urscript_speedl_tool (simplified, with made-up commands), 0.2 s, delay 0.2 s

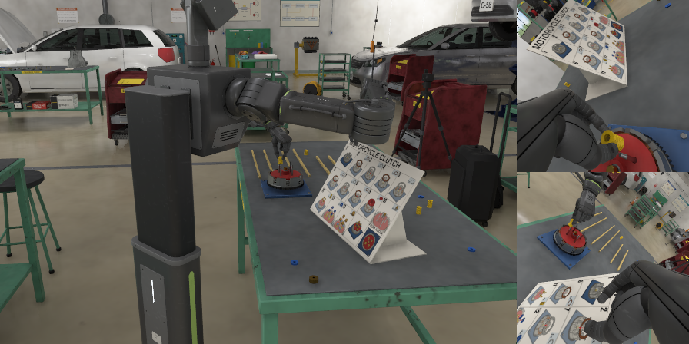R 313 366 1455, 0 100 0, -16 0 99, 15, tips 13 20 104, 13 58 105, 5 36 62, -8 34 55, -18 33 50. L 88 504 1742, 0 100 -1, -74 1 67, 6, tips 13 -27 104, 13 -52 105, 6 -38 53, -9 -35 47, -18 -35 43. Base. Camera 1504, 0 31 95, 100 0 0

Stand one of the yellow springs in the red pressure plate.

right: speedl(in_tool([0.000, 0.000, 0.000, 0.00, 0.00, 0.00]), a=5)
right: rq_move(208)
right: set_thumb([0.000, 0.000, 0.000])
right: set_index([0.000, 0.000, 0.000])
right: set_middle([0.000, 0.000, 0.000])
right: set_ring([0.000, 0.000, 0.000])
right: set_little([0.000, 0.000, 0.000])
left: speedl(in_tool([-0.001, -0.003, 0.000, 0.00, -0.01, -0.03]), a=5)
left: rq_move(255)
left: set_thumb([0.000, 0.000, 0.000])
left: set_index([0.000, 0.000, 0.000])
left: set_middle([0.000, 0.000, 0.000])
left: set_ring([0.000, 0.000, 0.000])
left: set_little([0.000, 0.000, 0.000])
set_base([0.000, 0.000, 0.00])
